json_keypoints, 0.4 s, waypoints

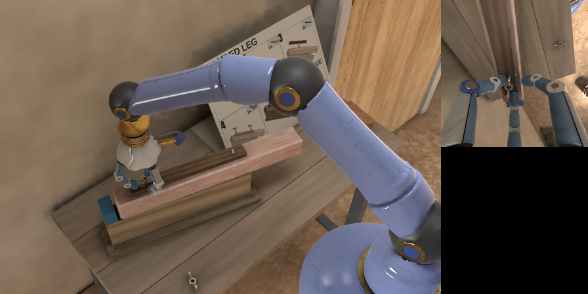R 588 212 203, 0 0 -100, -53 85 0, 30, tips 0 -24 146, 20 11 145, -19 11 145. Base. Camera -43 581 1153, 47 -45 -76, -70 -71 -1
{"arm": {"points": [588.9, 211.3, 322.6, 601.7, 190.6, 202.5, 575.2, 232.7, 202.8], "thumb": [0.0, -24.4, 145.6], "index": [19.6, 11.1, 145.3], "middle": [-18.7, 10.9, 145.1]}, "base": [0.0, 0.0, 0.000]}

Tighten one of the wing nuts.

{"arm": {"points": [589.8, 218.3, 322.9, 589.5, 192.1, 202.8, 589.9, 245.7, 203.0], "thumb": [0.0, -25.9, 147.2], "index": [20.6, 12.0, 146.4], "middle": [-21.3, 12.4, 146.5]}, "base": [0.0, 0.1, 0.000]}
